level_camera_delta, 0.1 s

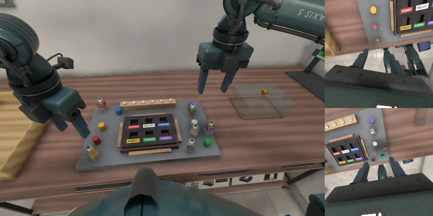R 143 247 323, -1 100 0, 99 1 10, 58. L -220 285 209, 0 100 -1, 95 -1 -30, 59. Base. Camera 478, 0 71 70, 100 0 0

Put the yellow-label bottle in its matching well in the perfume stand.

R542517508500500500477 L498534506500519500480 B500500500
